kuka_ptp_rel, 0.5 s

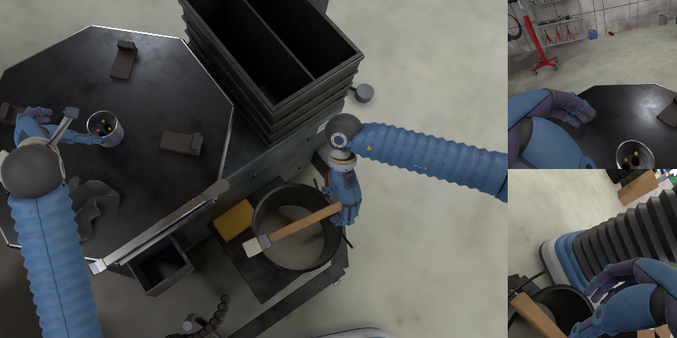R joints 60 18 -82 73 -87 98 35, 632 9 366, -6 24 -97, -97 -26 0, 66, tips 15 1 143, 23 81 142, 6 82 142, -10 83 137. L joints 27 35 4 97 21 -75 64, 816 571 645, 44 -32 -84, -59 -81 0, 115, tips 15 23 140, 23 -107 142, 6 -107 142, -10 -107 137. Torso joints 324. Camera 389 277 1405, 34 -7 -94, -18 -98 1

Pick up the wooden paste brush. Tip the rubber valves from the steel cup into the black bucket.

R: PTP_REL {A1 -1.56, A2 -2.20, A3 -1.11, A4 -4.38, A5 -1.46, A6 -1.94, A7 -2.48}
R: GRIP(48.8)
R: SET_thumb({thumb_x 0.2, thumb_y 9.0, thumb_z 0.7})
R: SET_index({index_x 0.0, index_y -8.5, index_z 0.0})
R: SET_middle({middle_x 0.0, middle_y -9.3, middle_z -0.1})
R: SET_ring({ring_x 0.1, ring_y -8.6, ring_z 0.1})
L: PTP_REL {A1 -3.26, A2 -4.01, A3 2.31, A4 -2.93, A5 0.45, A6 10.80, A7 0.50}
L: GRIP(101.8)
L: SET_thumb({thumb_x 0.0, thumb_y -7.3, thumb_z 1.1})
L: SET_index({index_x 0.0, index_y 8.4, index_z 0.2})
L: SET_middle({middle_x 0.0, middle_y 7.5, middle_z -0.3})
L: SET_ring({ring_x 0.1, ring_y 7.5, ring_z -0.1})
